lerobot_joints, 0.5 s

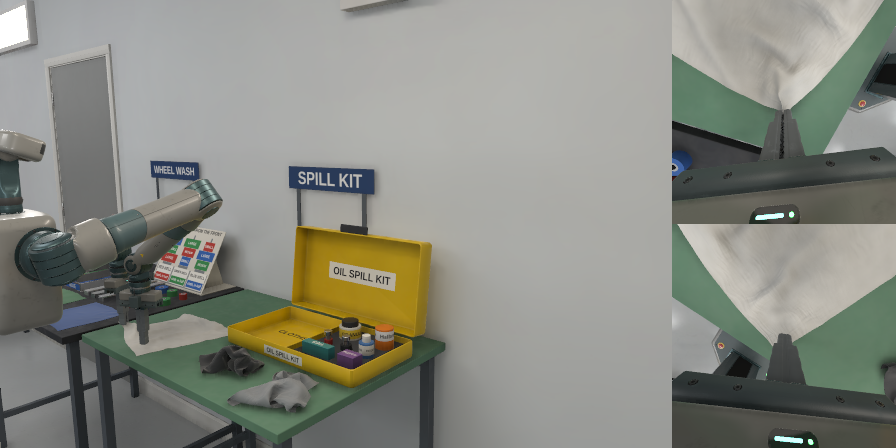R joints 107 3 -127 121 -94 51 85, 414 18 40, 0 0 -100, 49 -87 0, 0. L joints 69 53 -82 128 74 -90 12, 465 250 41, 0 -1 -100, -88 -48 0, 2. Torso joints 733. Base. Camera -453 -1617 697, 73 66 -16, 67 -74 -1
{"right_j1.pos": 106.8, "right_j2.pos": 2.7, "right_j3.pos": -126.7, "right_j4.pos": 121.3, "right_j5.pos": -93.6, "right_j6.pos": 51.1, "right_j7.pos": 85.1, "right_grip.pos": 0, "left_j1.pos": 68.8, "left_j2.pos": 53.3, "left_j3.pos": -82.5, "left_j4.pos": 127.6, "left_j5.pos": 74.0, "left_j6.pos": -89.8, "left_j7.pos": 12.1, "left_grip.pos": 2, "t1.pos": 733.0, "forward.pos": 0.0, "left.pos": 0.0, "turn_left.pos": 0.0}

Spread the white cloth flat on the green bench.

{"right_j1.pos": 105.9, "right_j2.pos": 1.6, "right_j3.pos": -128.3, "right_j4.pos": 123.1, "right_j5.pos": -97.0, "right_j6.pos": 50.1, "right_j7.pos": 87.7, "right_grip.pos": 41, "left_j1.pos": 68.7, "left_j2.pos": 53.3, "left_j3.pos": -82.5, "left_j4.pos": 127.6, "left_j5.pos": 74.0, "left_j6.pos": -89.7, "left_j7.pos": 12.1, "left_grip.pos": 2, "t1.pos": 733.2, "forward.pos": -0.1, "left.pos": 0.1, "turn_left.pos": 0.0}
